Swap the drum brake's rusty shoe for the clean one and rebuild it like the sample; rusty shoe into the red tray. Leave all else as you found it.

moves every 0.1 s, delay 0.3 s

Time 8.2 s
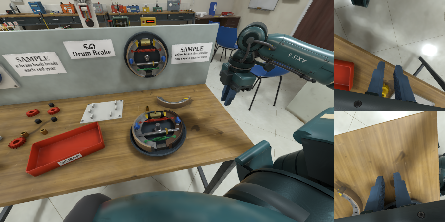C543 R556576345500600500520500402017e615538303 L380563251500600501413500451018e383512176 E471543

L501508502505502493500e498515494
L503511503506502492500e497521493
L504513505507503491500e496525494
L506514508508504490500e495530495
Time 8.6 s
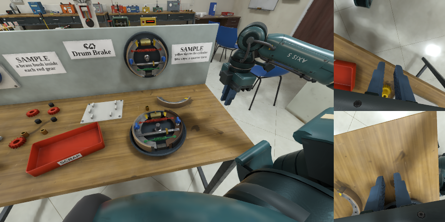C543 R556576345500600500520500402017e615538303 L380564251504600503412505452018e382515175 E471543

L507515511509505488500e494535499
L508516515510506488500
L510517519511506487500e494541505
L512516524511507488500e494543511
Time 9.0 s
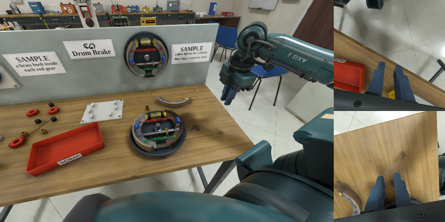C543 R556575345500600500520500402017e615538303 L382569254517598513412521457018e381525172 E471543

L515515529511508488500e494545520
L519513535512510488500e495544527
L525512539511511488500e496542533
L530509543511513489500e497536541
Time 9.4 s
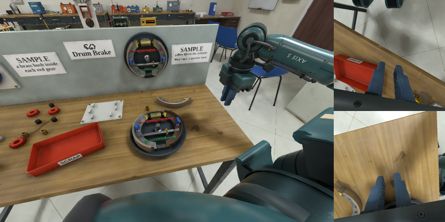C542 R556576345500600500520500402017e615538303 L386577263538589526415544472018e377547177 E471543

L536505546511516491500e499533548
L543502549511518493500e501526555
L549498549510520495500e503518560
L555493548510522497500e506510564
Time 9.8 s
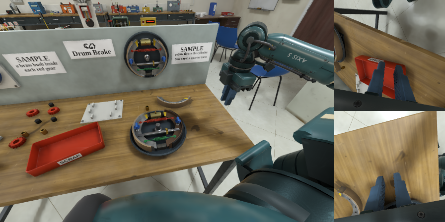C543 R556575345500600500520500402017e615538303 L397581280557576531421561496018e376563194 E471543

L560490545510523500500e509502567
L563488540509523503500e513494567
L564487535509524506500e517486566
L565486530509524508500e521478564
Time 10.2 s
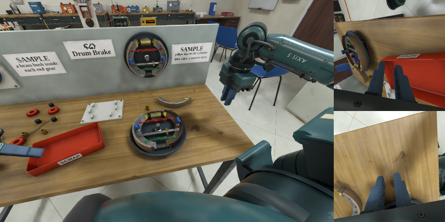C543 R556576345500600500520500402017e615538303 L419580300570568521429564528018e378568221 E471543

L564488524508524510500e524472559
L560490518507523512500e528467555
L556493513507522514500e531465549
L550495509508520516500e532464541
